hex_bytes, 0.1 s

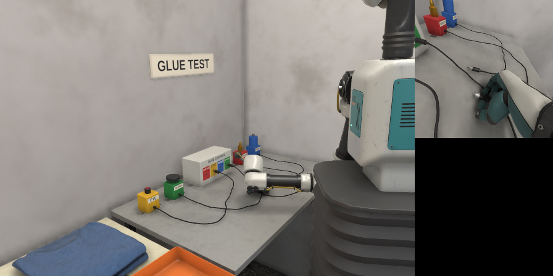R 188 572 1228, -24 92 31, 78 0 62, 7, tips 17 27 106, 19 54 108, 7 44 74, -10 40 66, -21 39 59. Base. Camera 569, -1 25 97, 100 4 0

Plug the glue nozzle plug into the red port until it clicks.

800800800800800800F2580680C7F7800800800800800800800800800800800800800800800
